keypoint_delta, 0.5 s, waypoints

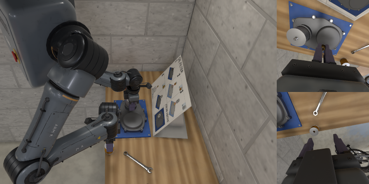R -68 878 582, 0 100 0, 10 0 -100, 70. L 28 908 827, 0 100 -1, 20 0 -98, 12. Base. Camera 1879, 5 69 72, 100 -7 0

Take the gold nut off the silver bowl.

R500500500 L500531480493500512511499490
